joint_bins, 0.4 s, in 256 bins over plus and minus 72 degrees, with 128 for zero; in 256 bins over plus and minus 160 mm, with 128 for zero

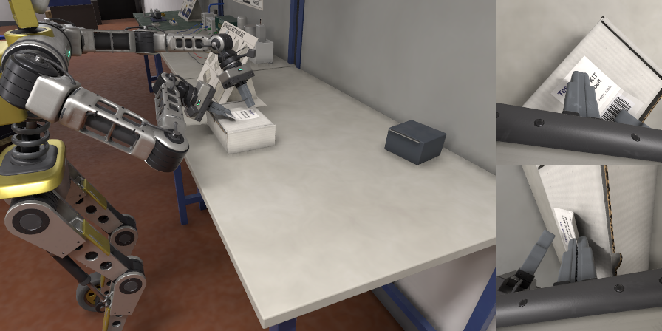R joints 55 18 -74 109 1 -91 -15, 521 -21 92, 85 -1 -52, -52 0 -85, 0. L joints 81 16 -79 65 -93 60 -15, 605 -16 110, 28 -50 -82, -87 -49 0, 0. Torso joints 406. Base. Camera 211 -1020 528, 31 80 -52, 93 -36 -1

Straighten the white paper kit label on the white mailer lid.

128 128 128 128 128 128 128 1 126 126 127 126 127 126 128 0 128 128 128 128
